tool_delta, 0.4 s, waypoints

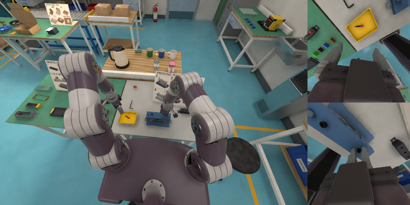R 94 783 385, -1 100 0, 69 1 72, 19. L -262 693 398, 0 100 0, 64 0 -77, 94. Base. Camera 913, 0 84 54, 100 0 0

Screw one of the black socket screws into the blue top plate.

R501500500500500403500 L500500500500500500500 B501500500
